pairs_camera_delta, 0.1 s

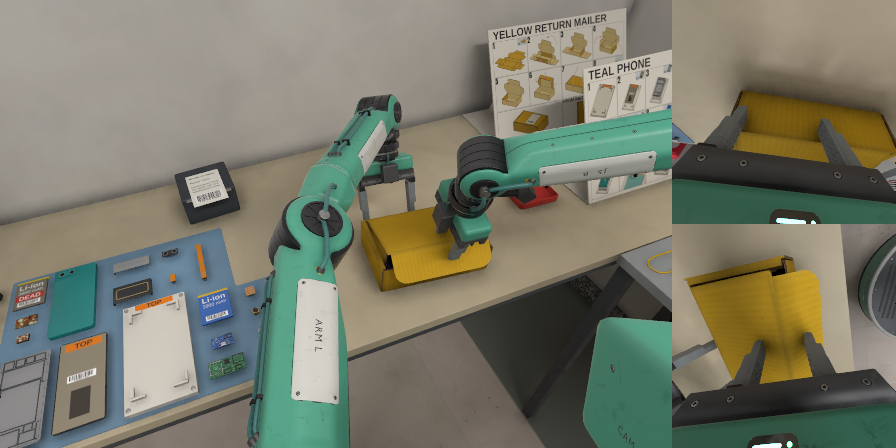R 209 31 792, -2 54 84, 24 82 -52, 48. L 113 -23 913, 14 93 33, 97 -20 14, 89. Base. Camera 687, -3 -71 -70

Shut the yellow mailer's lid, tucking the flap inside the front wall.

R: position x=-1 y=+3 z=+2 rotation rx=-12.2 ry=+2.2 rz=-1.7 grip=-3 | L: position x=+0 y=+0 z=+0 rotation rx=-0.1 ry=+0.0 rz=+0.0 | base forward=+0 left=+0 turn_left=+0.0
